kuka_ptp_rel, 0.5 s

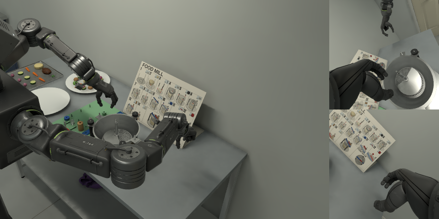R joints 115 78 -124 99 81 -44 20, 534 -419 212, 0 1 -100, 100 9 0, 40, tips 13 13 104, 20 65 105, 5 66 105, -8 34 55, -18 33 50. L joints 107 22 -103 114 72 -52 52, 444 -68 264, 0 2 -100, -65 76 1, 33, tips 12 -17 105, 20 -62 106, 5 -62 106, -8 -34 55, -18 -33 49. Torso joints 841. Base. Camera -224 -929 1063, 62 50 -60, 66 -75 5

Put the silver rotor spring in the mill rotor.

R: PTP_REL {A1 -0.19, A2 0.02, A3 -0.07, A4 -0.30, A5 0.28, A6 0.30, A7 -0.39}
R: GRIP(40.3)
L: PTP_REL {A1 -4.33, A2 25.77, A3 -7.30, A4 6.59, A5 11.48, A6 10.27, A7 -40.61}
L: GRIP(32.4)
